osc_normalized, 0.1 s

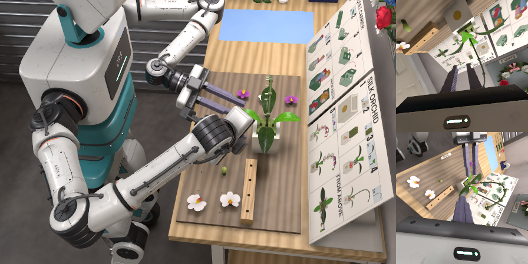R 489 -175 297, 15 64 -75, 58 56 59, 0. L 468 1 212, 94 -21 -28, 29 90 31, 28. Base. Camera 549 -896 1149, -15 64 -75, 99 16 -6

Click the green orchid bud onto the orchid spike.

[0.120, 0.000, 0.073, 0.083, -0.113, 0.141, 1.00, -0.025, -0.054, -0.057, 0.071, 0.176, -0.002, 0.56, 0.000, 0.000, 0.000]
